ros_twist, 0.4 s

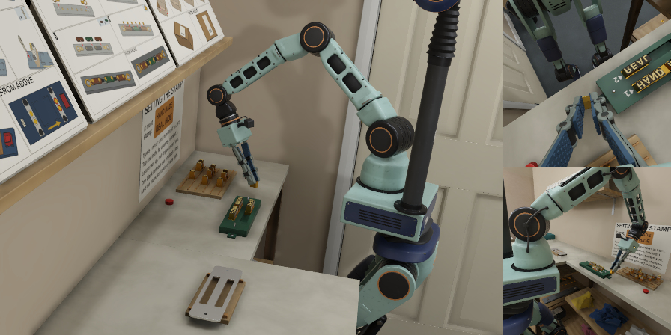R 437 0 896, -51 2 -86, 10 99 -3, 13. Base. Camera -293 1864 1665, 34 -87 -35, -91 -40 10

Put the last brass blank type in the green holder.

twist: {linear: {x: -0.007, y: -0.043, z: 0.035}, angular: {x: -0.26, y: -0.25, z: -0.77}}
gripper: {position: 0.009}
cmd_vel: {linear: {x: 0.000, y: 0.000}, angular: {z: 0.000}}
